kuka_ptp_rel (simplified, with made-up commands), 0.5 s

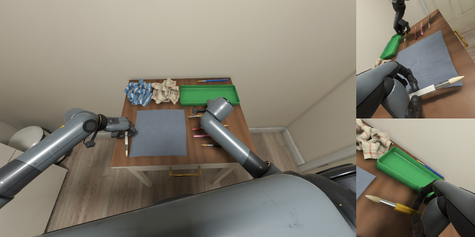R joints -5 28 -24 116 -6 -76 55, 494 -259 832, -1 0 -100, 92 -39 -1, 1, tips 17 33 107, 25 55 108, 6 45 66, -13 42 58. L joints 18 58 -41 115 76 -54 -36, 469 149 833, 0 -1 -100, -24 97 -1, 0, tips 17 -33 107, 25 -55 109, 6 -45 65, -13 -42 58. Torso joints 696. Base. Head -13 56. Camera 119 -16 1438, 54 -12 -83, -22 -98 0

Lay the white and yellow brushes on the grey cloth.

R: GRIP(0.5)
L: PTP_REL {A1 -4.37, A2 -3.22, A3 -1.29, A4 4.65, A5 -19.02, A6 2.84, A7 22.47}
L: GRIP(0.3)
